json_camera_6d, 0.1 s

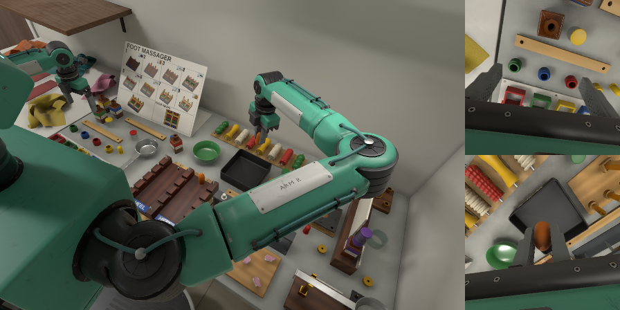R 95 -60 901, -6 68 73, 48 66 -58, 22. L -602 -201 1035, -6 69 72, 92 32 -23, 110. Base. Camera 780, 6 -68 -73
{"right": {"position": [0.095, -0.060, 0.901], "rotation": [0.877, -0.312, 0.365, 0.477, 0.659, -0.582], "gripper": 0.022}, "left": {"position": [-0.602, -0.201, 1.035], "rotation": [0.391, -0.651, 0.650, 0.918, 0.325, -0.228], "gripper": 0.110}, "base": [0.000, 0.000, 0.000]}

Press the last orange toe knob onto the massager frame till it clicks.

{"right": {"position": [0.026, -0.059, 0.894], "rotation": [0.877, -0.307, 0.370, 0.477, 0.661, -0.580], "gripper": 0.000}, "left": {"position": [-0.602, -0.201, 1.035], "rotation": [0.391, -0.651, 0.650, 0.918, 0.324, -0.228], "gripper": 0.110}, "base": [0.000, 0.000, 0.000]}
